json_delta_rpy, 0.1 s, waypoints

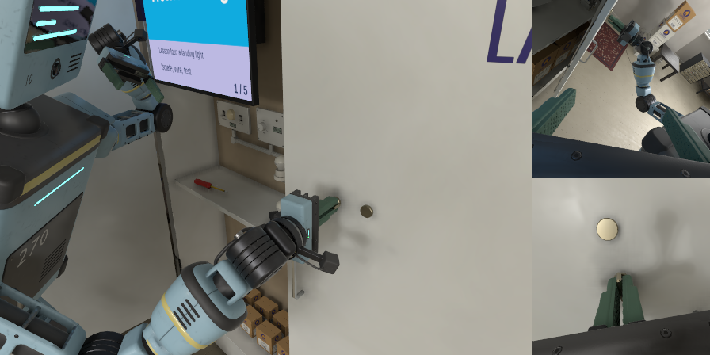R 680 4 1075, 58 82 0, 0 0 -100, 6. L 245 262 1249, 59 -64 -50, -47 -77 44, 110. Camera 630 -667 1425, -9 91 -40, 100 8 -4

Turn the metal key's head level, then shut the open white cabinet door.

{"right": {"position": {"x": 17.1, "y": 16.9, "z": 0.0}, "rotation": {"roll": 0.0, "pitch": 0.0, "yaw": -2.2}, "grip": 0.00}, "left": {"position": {"x": 0.0, "y": 0.1, "z": -0.2}}}
